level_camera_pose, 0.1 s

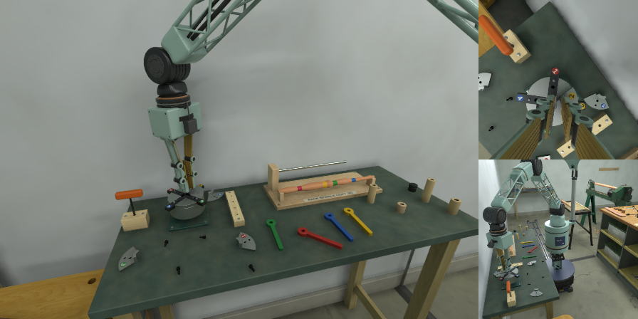R -178 346 627, 1 100 0, 54 -1 84, 16. Base. Camera 1325, -2 40 92, 100 4 0
R456587407501600500554499584016 B500500500

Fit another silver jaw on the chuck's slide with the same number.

R456585407500600500554499584024
